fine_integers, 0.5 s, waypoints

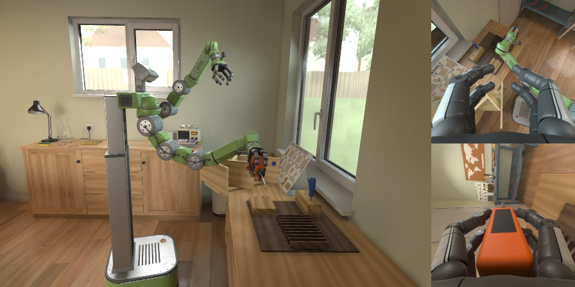R 514 -692 1050, -21 -93 -30, -2 31 -95, 35, tips 18 -25 145, 18 26 145, -18 26 146, -18 -24 145. L 499 -225 1424, 17 -62 -77, -97 -26 0, 30, tips 18 22 147, 18 -23 147, -18 -23 146, -18 23 146. Base. Camera 74 -1603 1362, 26 94 -20, 97 -26 1
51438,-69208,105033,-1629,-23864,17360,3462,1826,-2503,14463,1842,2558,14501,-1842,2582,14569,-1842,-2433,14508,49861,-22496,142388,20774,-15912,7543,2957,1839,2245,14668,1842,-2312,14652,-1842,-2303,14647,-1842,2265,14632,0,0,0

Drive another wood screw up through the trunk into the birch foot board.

60115,-56537,99200,-1661,-28603,9824,1977,1856,976,12841,2042,-2442,11300,-1692,-2518,11369,-1642,2567,11207,49894,-22420,142385,20770,-15907,7549,3024,1839,2269,14675,1842,-2386,14658,-1842,-2352,14700,-1842,2212,14650,-10,7,2
